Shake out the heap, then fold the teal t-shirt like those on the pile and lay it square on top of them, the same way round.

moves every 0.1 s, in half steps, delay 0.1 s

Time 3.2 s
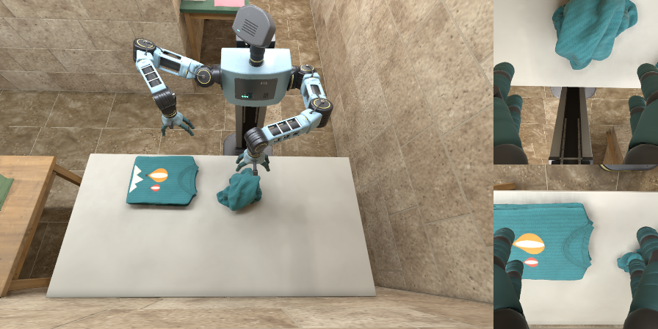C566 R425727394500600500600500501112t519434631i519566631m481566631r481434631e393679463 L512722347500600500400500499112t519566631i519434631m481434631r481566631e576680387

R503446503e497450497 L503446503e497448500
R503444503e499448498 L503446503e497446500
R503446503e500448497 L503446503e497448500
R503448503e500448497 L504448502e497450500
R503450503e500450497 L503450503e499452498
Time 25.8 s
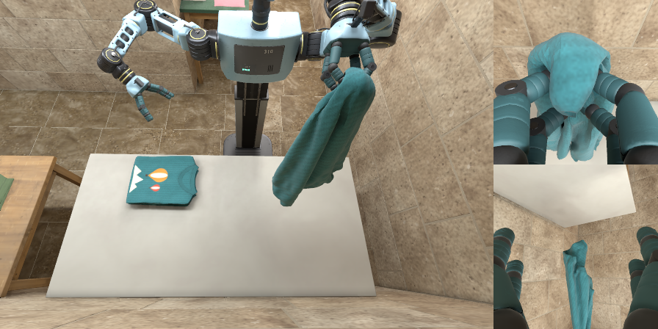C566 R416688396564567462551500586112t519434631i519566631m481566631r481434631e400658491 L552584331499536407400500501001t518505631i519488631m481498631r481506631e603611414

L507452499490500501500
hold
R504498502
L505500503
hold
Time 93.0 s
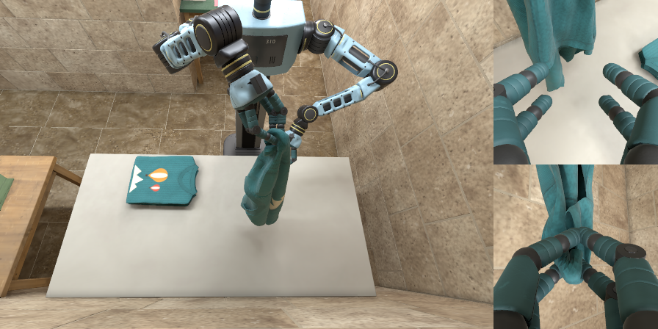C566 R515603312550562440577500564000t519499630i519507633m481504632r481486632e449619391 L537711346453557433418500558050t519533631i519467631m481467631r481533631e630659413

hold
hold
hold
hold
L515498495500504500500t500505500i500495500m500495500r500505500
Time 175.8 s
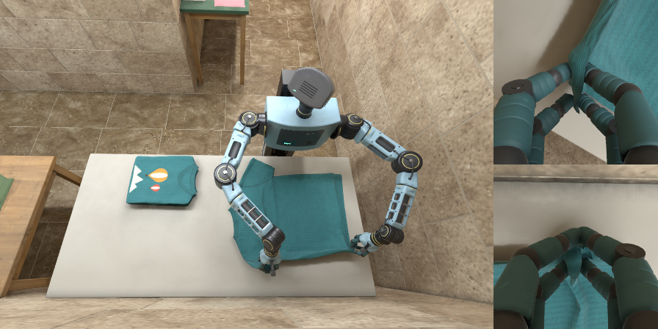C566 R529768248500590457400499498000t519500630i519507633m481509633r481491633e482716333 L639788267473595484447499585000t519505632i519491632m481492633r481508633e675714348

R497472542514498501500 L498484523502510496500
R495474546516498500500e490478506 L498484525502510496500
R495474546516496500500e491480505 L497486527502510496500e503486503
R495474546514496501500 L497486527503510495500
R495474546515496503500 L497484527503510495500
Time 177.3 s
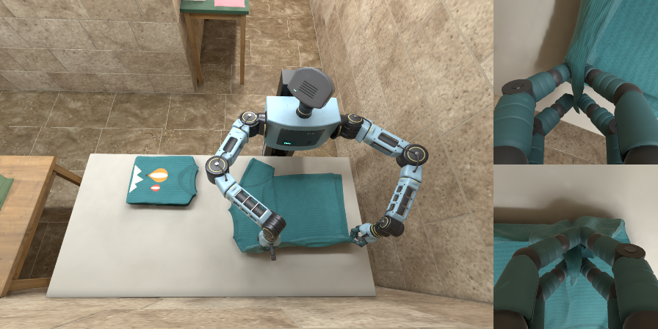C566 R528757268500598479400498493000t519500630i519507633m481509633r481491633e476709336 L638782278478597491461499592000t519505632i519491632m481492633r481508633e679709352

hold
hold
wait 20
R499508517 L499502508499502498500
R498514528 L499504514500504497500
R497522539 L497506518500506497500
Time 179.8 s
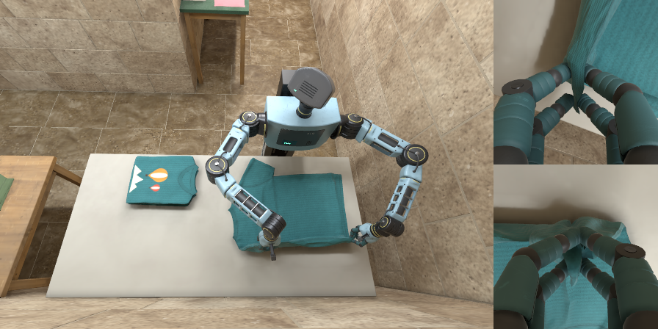C566 R528757269500598479400498493000t519500630i519507633m481509633r481491633e474710337 L638782278478597491461500592000t519505632i519491632m481492633r481508633e679709353

R498522544 L498506520502508499500
R497524545 L498506520502508499500
R497524545 L498506520500508497500
R497524545 L497506521500508497500
R497524545 L497506521500508497500
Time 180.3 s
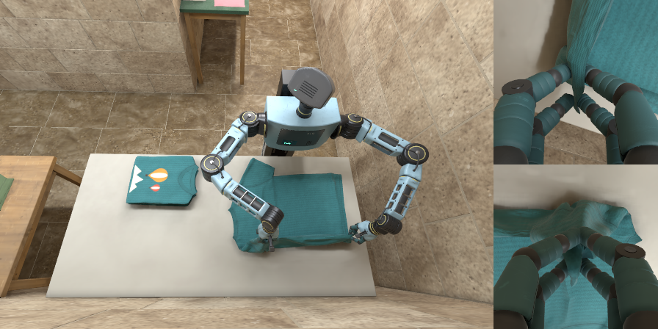C566 R527762277499598479400498493000t519500630i519507633m481509633r481491633e469712340 L638784282479597493466500594000t519505632i519491632m481492633r481508633e680710354

R499524545 L498506520500508497500
R498524544 L498508520
R498528544 L498510520500506497500
R497532542500500500500 L498512520502506499500
R497536542 L497512518502506499500
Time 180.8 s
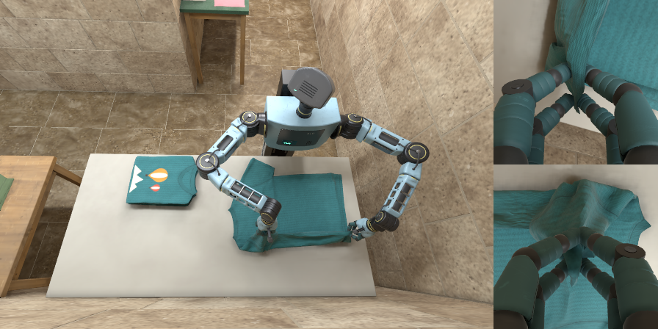C566 R527768286500598479400498493000t519500630i519507633m481509633r481491633e464714343 L638786286480598494470500595000t519505632i519491632m481492633r481508633e681710356

R498536541497500500500 L497514518502506499500
R498536541 L497514518500506497500
R498536541497500500500 L498516520
R498538541 L498516520500504497500
R498538541497500500500 L498516520500504497500
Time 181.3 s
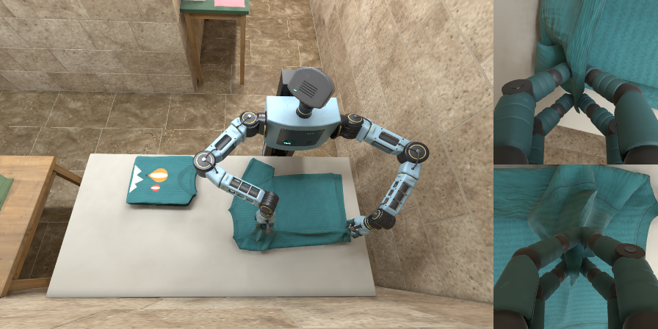C566 R527775294500597477400498493000t519500630i519507633m481509633r481491633e461717346 L637789289482598495474500597000t519505632i519491632m481492633r481508633e682711357

R497536539 L498514520500506497500
R497536539 L497514518500506497500
R497536537 L499514517
R499536533497500500500 L499514514
R499536530 L500514513500502500500
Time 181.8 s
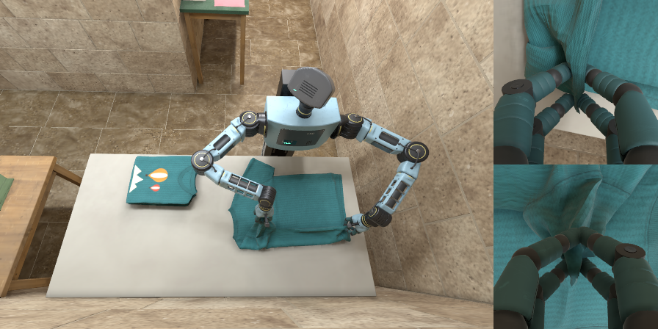C566 R526783302500597476400498493000t519500630i519507633m481509633r481491633e458720349 L637792292483598496477500597000t519505632i519491632m481492633r481508633e683712358

R501536528497500500500 L499514511500504500500
R501534528 L498516513
R499534527497500500500 L498516513
R498534528 L499516514500502500500
R498536528497500500500e497512505 L499514514500502500500
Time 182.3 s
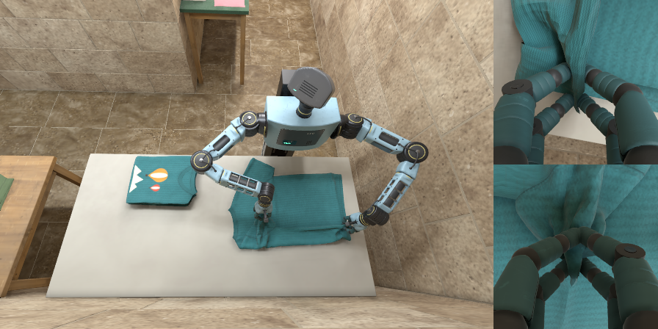C566 R526790307500596474400498493000t519500630i519507633m481509633r481491633e457723351 L637795294483598496479500598000t519505632i519491632m481492633r481508633e683713358

R498536528e500510503 L499514514
R499534527 L499514511500502500500e497498497
R498524520 L499510508
L500504506500502500500
L500500503
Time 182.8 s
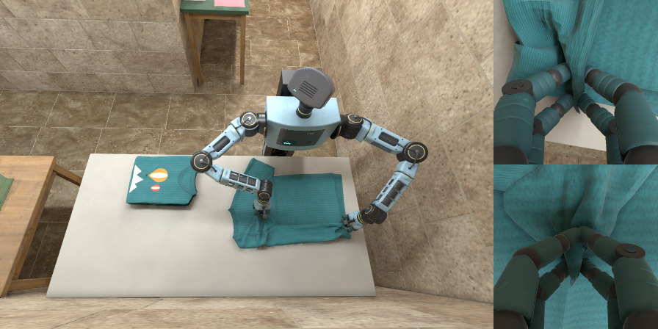C566 R526797312500596473400498493000t519500630i519507633m481509633r481491633e456725352 L637798296483598496480500598000t519505632i519491632m481492633r481508633e683713358

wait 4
R500498503 L500498503t499460464i500551441m500551439
R500496503t500524483i500455460m500454460r500546460 L500496503t499470479i500545462m500545460r500455460
Rt500488504i500489495m500488495r500512495 Lt499507502i500510497m500509496r500490495
Rt500444504i500541503m500540503r500460503 Lt499552502i500456503m500456502r500543502
Rt500443502i500560498m500559497r500441497 Lt499558499i500440498m500440497r500560497
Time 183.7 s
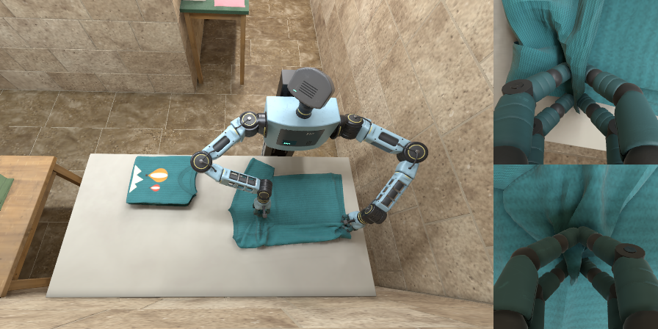C566 R526797312500596473400498493000t519491633i519505632m481509633r481490633e456725352 L637798296483598497480500598001t519510633i519492632m481491633r481508633e684713359

Rt500453496m500561493r500439493 Lt500550494i500442496m500442495r500559495
Rm500532493r500468493 Lt500521495i500471494m500471494r500531494
Rt500492497m500510497r500490497 Lt500506498m500491497r500510497
Li500498499r500501499
Ri500502500m500499501r500502501 Lt500499500
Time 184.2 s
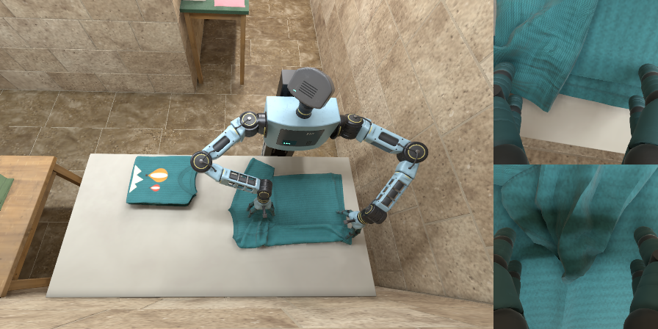C566 R526797312500596473400498493112t519434631i519565631m481567631r481432631e456725352 L637798296483598497480500598112t518567631i519434631m481434631r481567631e684713359

Rr500501500
R500498503m500499500r500501500 L500498503
R500492503 L500492503
R500484506 L501484504
R499476508 L501476504
R501472510 L501470504
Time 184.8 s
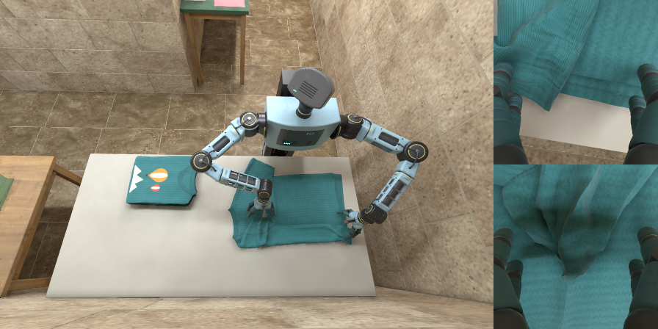C566 R526795312500596473400498493112t519434631i519566631m481566631r481434631e456724352 L637796297483598497480500598112t518566631i519434631m481434631r481566631e684712359

R499470511 L501468504
R499470508 L503468503
R499470508 L504470505
R501470510 L502470506
R501468510 L502470506
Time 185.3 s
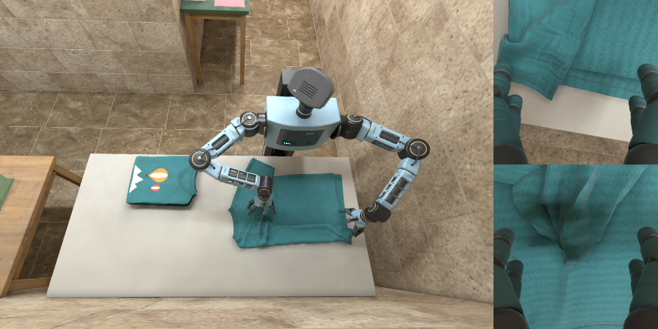C566 R526789314500596473400498493112t519434631i519566631m481566631r481434631e455722353 L637790297483598496480500598112t518566631i519434631m481434631r481566631e685711362

R499470511 L501468504
R498470510 L503468503
R498466507498500501500 L501466504500498500500
R498452501497500500500 L491452505497486503500
R499436496494500500500 L481436506494474505500
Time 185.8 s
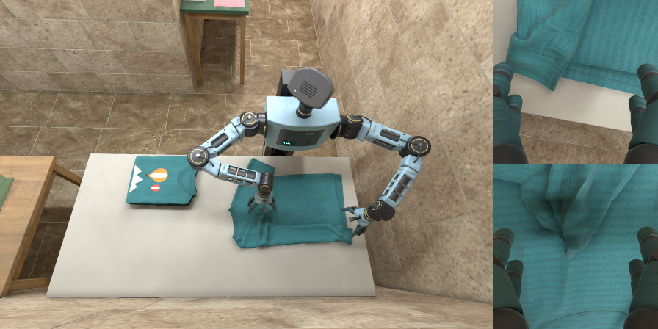C566 R526783315500596472400498493112t519434631i519566631m481566631r481434631e454720354 L638784297483598496480500598112t518566631i519434631m481434631r481566631e686710364

R499422490493502498500e500468503 L474422507492464507500
R500418487492502499500e498466501 L470416508491460508500
R498416486492502499500e503462500 L468414506491458508500
R498418486492502499500 L468414506491458508500
R497416487492504499500 L468414506491458508500
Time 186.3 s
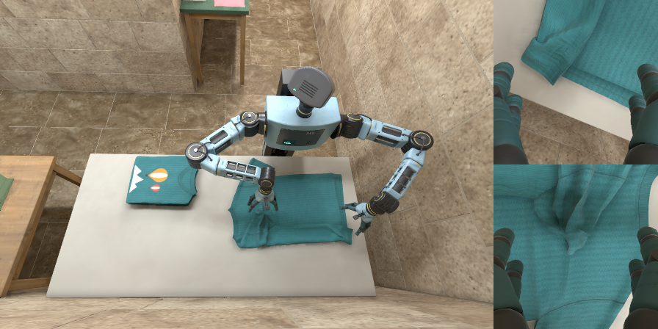C566 R526767313500595467400498494112t519434631i519566631m481566631r481434631e453713355 L632768298481597486455504589112t518566631i519434631m481434631r481566631e688707368

R497416487492504499500 L468414506491458508500
R498416489492502499500 L467416507491456508500
R500416487492502499500 L467416507491456508500
R500416487492502499500 L467416507491458508500e492468497
R498416486 L468416506491458508500e488462495
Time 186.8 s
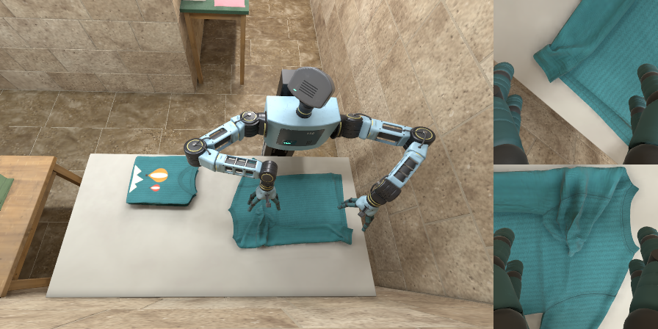C566 R525749310500592462400498496112t519434631i519566631m481566631r481434631e454707355 L626750299482595473430507571112t518566631i519434631m481434631r481566631e688703370

R498416486492502499500 L468414506491458508500
R497416487492502499500 L468414506491458508500
R497416487492502499500 L467414507491458508500
R498416489492502499500 L467416507491458508500
R500414487492504499500 L467414507491458508500
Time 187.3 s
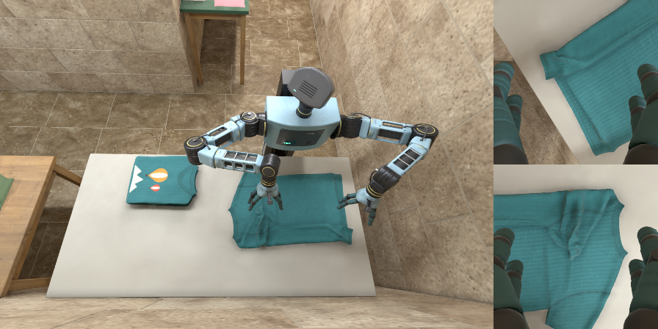C566 R525732306500590457400499498112t519434631i519566631m481566631r481434631e456701355 L619732299487592462412506546112t518566631i519434631m481434631r481566631e684695368

R500416487492504499500e515464495 L468414506491458508500
R500416487492504499500 L468416506491458508500
R497416487492502499500 L466416506489458509500
R497416487492502499500 L466416506489458509500e457442490
R498420489492502499500 L468420506491460508500
